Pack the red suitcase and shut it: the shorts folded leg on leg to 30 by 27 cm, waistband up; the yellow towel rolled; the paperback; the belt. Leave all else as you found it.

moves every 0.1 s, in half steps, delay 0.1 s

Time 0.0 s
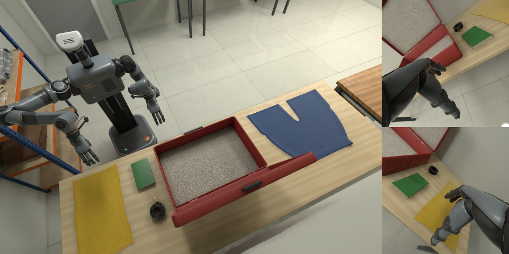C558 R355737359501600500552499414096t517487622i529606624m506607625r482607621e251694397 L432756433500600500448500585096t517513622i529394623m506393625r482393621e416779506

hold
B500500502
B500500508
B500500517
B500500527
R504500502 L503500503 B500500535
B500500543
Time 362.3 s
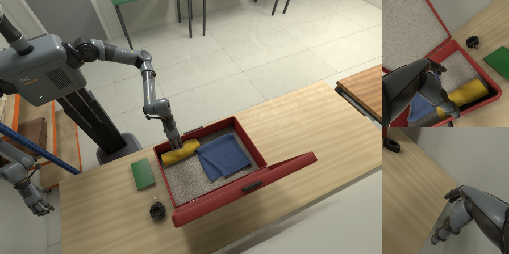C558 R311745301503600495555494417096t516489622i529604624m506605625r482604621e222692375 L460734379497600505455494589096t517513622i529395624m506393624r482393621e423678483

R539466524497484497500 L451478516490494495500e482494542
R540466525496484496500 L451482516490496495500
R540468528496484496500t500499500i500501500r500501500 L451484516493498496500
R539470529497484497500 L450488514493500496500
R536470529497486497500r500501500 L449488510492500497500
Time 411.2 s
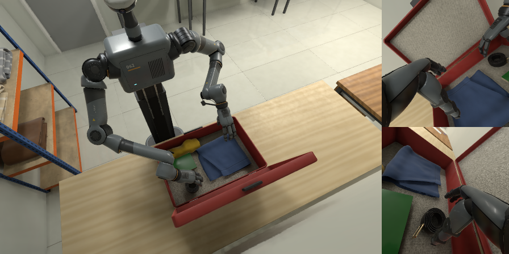C558 R487758328504600499600496494096t517487621i529606623m506607624r482607621e383690363 L537725384506599484467517593096t517513622i529395624m506393624r482393621e533685504

R469442510501520504500
R469442510501520504500
R471444511501522504500
R471444511501522504500
R473448509500518503500
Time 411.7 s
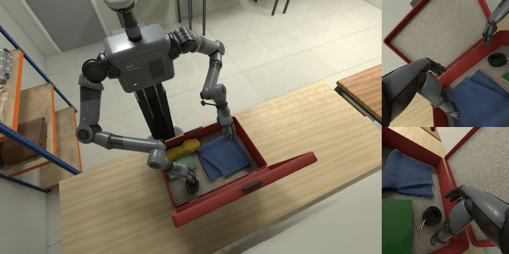C558 R480744331501600500597499476096t517487621i529606623m506607624r482607621e371689364 L537725384506599484467517593096t517513622i529395624m506393624r482393621e533685504

R481468507500510503500
hold
hold
hold
hold
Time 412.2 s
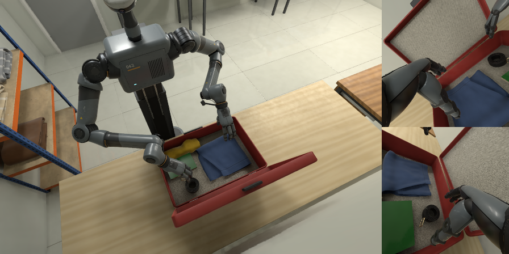C558 R478740331500600500596500472096t517487621i529606623m506607624r482607621e368689365 L537725384506599484467517593096t517513622i529395624m506393624r482393621e533685504

hold
R490494501500500497500 L500488494i500499500r500501500
R480486499499500496500 L500476486499498499500t500499500i500501500m500502500r500502500
R469480499497502494500 L501464477496498498500t500496501i500503501
R462476498497502491500 L501456472496498498500t500499500i500501500m500503500r500502500
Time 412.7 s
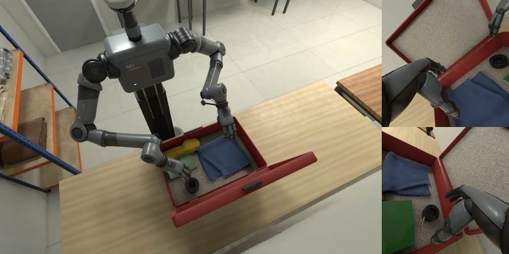C558 R473737331504600498596496471096t517487621i529606623m506607624r482607621e364688366 L537720380507598483466519592096t517510623i529397624m506395624r482395621e535685501

R458474499497500489500 L501450469496498498500t499499500r500502500
R458472499496500490500 L502448468496498498500t499499500i500501500m500503500r500503500
R458474499497502491500 L502450468496498498500t500498501
R459476497497502491500 L502452468496498498500t500497501i500502500m500503500r500502500
R459476497499502490500 L501452466496498498500t500498501i500502500
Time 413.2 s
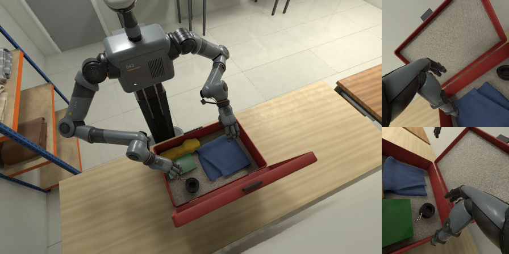C558 R463731331512599495595487470096t517487621i529606623m506607624r482607621e350684371 L538708372508598479464522591094t517509623i529398624m506398624r482398621e540686491

R460478499499500490500 L501452466496498498500t500497500i500502500m500502500r500503500
R460480499497500491500e456470517 L501452466496498498500t500498500r500502500
R462480500497502491500e454468519 L501452466496498498500t500497500i500502500m500502500r500502500
R463480499497502491500 L500454465496498498500t500496501i500504501m500502500r500502500
R463482499497502491500 L500456465496498498500t500498500i500503500m500503500r500502500
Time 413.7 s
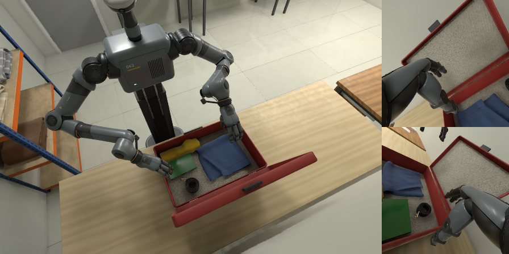C558 R453725330521598493593478469096t517487621i529606623m506607624r482607621e338676376 L538695363510597476463526589086t517504624i528402625m506401624r483401621e545686479

R465484498497500491500 L500454465496498498500t500495501i500503501r500502500
R465484498497500491500 L500454465t500489501i500506501m500503501r500503500
R465484498497502491500 L498454463496500498500t499500500i500501500m500501500
R465486498497502491500 L498456463t500494500i500504500m500503500r500503500e515482452
R466486499497502491500 L498456463t500504499i500498499m500502500
